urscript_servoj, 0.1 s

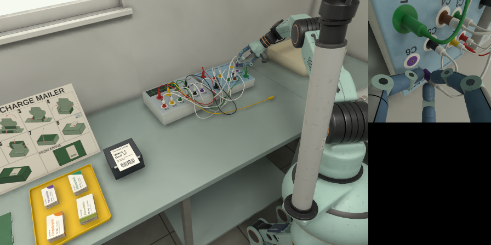R joints 31 57 52 55 73 -107, 658 -196 105, 41 62 -68, 41 54 74, 11, tips 0 -17 147, 10 4 144, -11 5 145. Torso joints 269. Base. Camera -297 667 785, 67 -35 -65, -51 -86 -6
servoj([0.5463, 0.9984, 0.9030, 0.9652, 1.2677, -1.8650])
rq_move(236)
set_thumb([0.000, -0.017, 0.147])
set_index([0.010, 0.004, 0.144])
set_middle([-0.011, 0.005, 0.145])
set_torso([0.269])
set_base([0.000, 0.000, 0.0000])

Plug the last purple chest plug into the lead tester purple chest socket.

servoj([0.5466, 0.9956, 0.9028, 0.9645, 1.2695, -1.8623])
rq_move(255)
set_thumb([0.000, -0.018, 0.147])
set_index([-0.002, 0.002, 0.139])
set_middle([0.001, 0.002, 0.139])
